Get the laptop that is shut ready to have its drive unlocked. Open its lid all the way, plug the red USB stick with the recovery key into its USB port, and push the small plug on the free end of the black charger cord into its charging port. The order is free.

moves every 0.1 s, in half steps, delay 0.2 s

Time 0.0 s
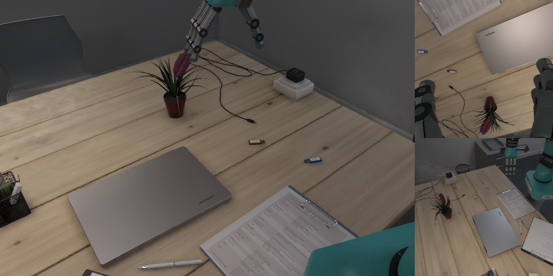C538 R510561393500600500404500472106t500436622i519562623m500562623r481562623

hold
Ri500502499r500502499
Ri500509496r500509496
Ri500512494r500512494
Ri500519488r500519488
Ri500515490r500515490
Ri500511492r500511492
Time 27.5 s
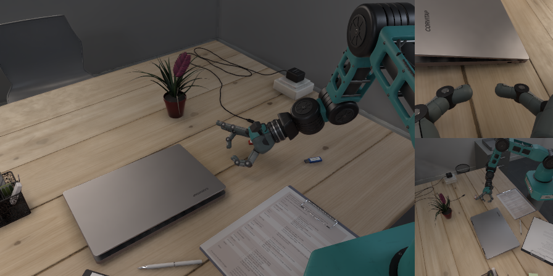C538 R518652425414550492468457584024t500480609i519585609m500519610r481585609

Rt500468506m500530505
Rt500477499m500521499
Rt500488497
hold
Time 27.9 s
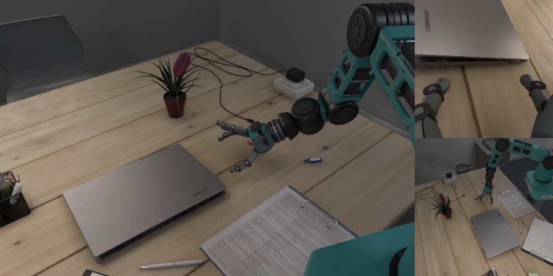C538 R518652425414550492468457584096t500444624i519585609m500556625r481585609

Rt500497499
R499500498497502499500t500502499i500501499m500496500r500501499
R502504493496504500500t500506500m500493500
R501506487494506500500t500509500m500490500
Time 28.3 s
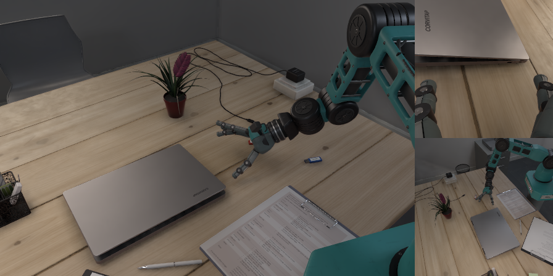C538 R518652425414550493468457585106t500437622i519585609m500561623r481585609

R502506484490506502500t500510500m500490500
R502506482490506502500t500509500m500490500
R502508482490508502500t500508499m500489499
R502508482490508502500t500506499m500489499
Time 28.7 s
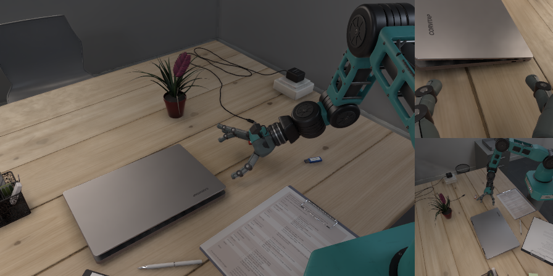C538 R518654421413549493472462588086t500448622i519585610m500549623r481585610

R504508481490508502500t500506499m500489500
R502508482490506502500t500507499m500489500
R502506482490506502500t500508500m500489501
R502506482490508502500t500508500m500488500
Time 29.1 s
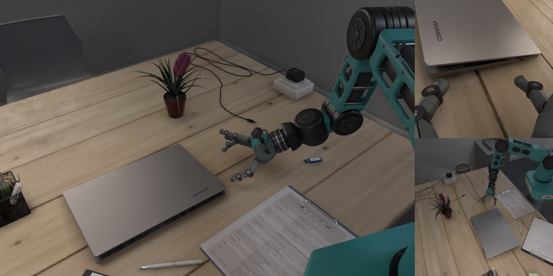C538 R519655417412547495478469593065t500455622i519585610m500536623r481585610

R502508482490508502500t500509500m500488500
R502508482490506502500t500508500m500488500
R502508482492506501500t500508500m500488500
R502508482492508501500t500508500m500495500
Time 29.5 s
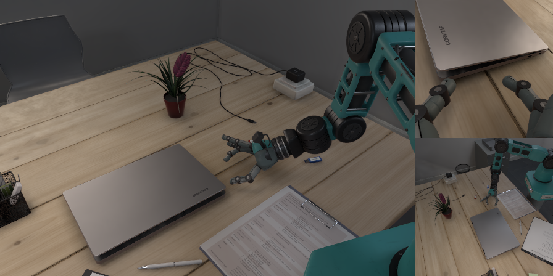C538 R519657414411546496483475595046t500463622i519585610m500524623r481585610

R502506482490508502500t500509500m500495500
R502506484490508502500t500511500m500496500
R502508484490506502500t500512500
R504508481490506502500t500512500
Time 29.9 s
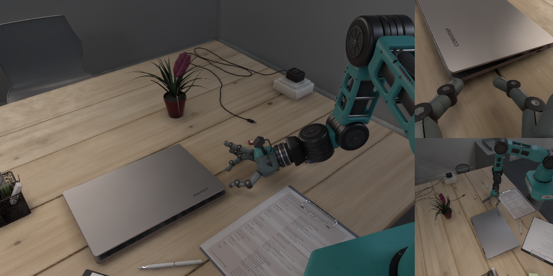C538 R520658410411545498490483598027t500473622i519585610m500515623r481585610

R504508481490508502500t500504499i500501499m500493498r500501499
R502508482490508502500t500511496i500499501m500481491r500499501
R502506482490506502500t500503500i500501499m500501500r500501499
R502506482490506502500t500502500m500502501
